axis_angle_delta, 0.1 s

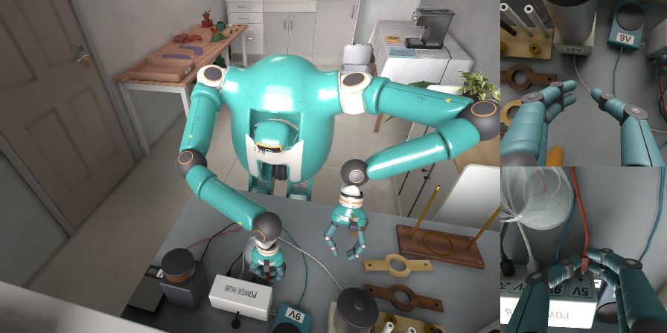R 474 51 41, 2 0 -100, -14 99 -1, 5, tips 0 -10 143, 12 12 144, -12 12 146. L 401 253 128, 43 2 -90, 2 -100 -1, 21, tips 0 20 146, 12 -18 147, -12 -18 147. Base. Camera 881 147 828, -73 -23 -65, -26 96 -5

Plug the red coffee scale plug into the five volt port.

right position: 0.6 -0.2 0.0; rotation: 0.03 0.01 1.00 0.5; gripper: 0.0; thumb: 0.0 2.4 -1.4; index: 0.0 -1.7 -0.8; middle: 0.0 -2.2 -1.1
left position: 0.0 0.0 0.0; gripper: 2.1; thumb: 0.0 0.0 0.0; index: 0.0 -0.1 0.0; middle: 0.0 0.0 0.0
base: 0.0 0.0 0.0
